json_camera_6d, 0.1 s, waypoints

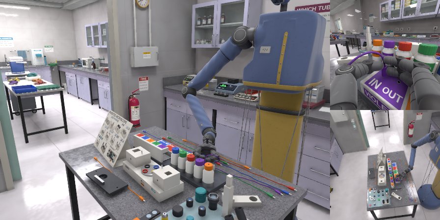R 213 275 1239, -27 31 -91, -96 -3 27, 2, tips 0 -15 158, 15 6 159, -15 14 161. Base. Camera 690, -1 -96 -27
{"arm": {"position": [0.213, 0.275, 1.239], "rotation": [-0.059, -0.952, -0.301, -0.962, -0.026, 0.272], "gripper": 0.002, "thumb": [0.000, -0.015, 0.158], "index": [0.015, 0.006, 0.159], "middle": [-0.015, 0.014, 0.161]}, "base": [0.000, 0.000, 0.000]}

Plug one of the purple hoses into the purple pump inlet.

{"arm": {"position": [0.213, 0.274, 1.239], "rotation": [-0.062, -0.951, -0.304, -0.962, -0.024, 0.272], "gripper": 0.015, "thumb": [0.000, -0.019, 0.158], "index": [0.015, 0.020, 0.160], "middle": [-0.015, 0.019, 0.160]}, "base": [0.000, 0.000, 0.000]}
